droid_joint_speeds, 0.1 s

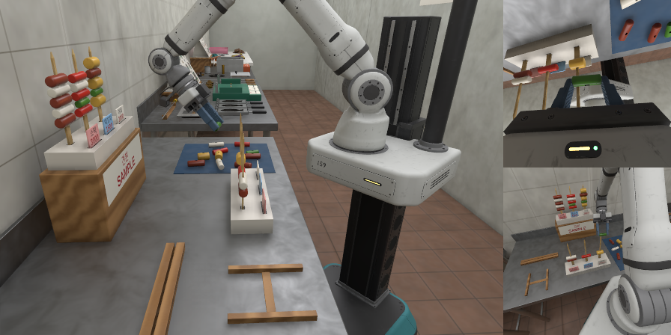R joints 48 37 99 2 85 3, 343 -302 188, -40 50 -77, -78 -62 0, 47. Torso joints 532. Base. Camera 908 454 451, -63 -67 -39, -73 68 1

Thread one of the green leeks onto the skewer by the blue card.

[-0.47, -0.26, 0.14, 0.06, 0.16, 0.10, 0.63, 0.000, 0.000, 0.000, 0.00]
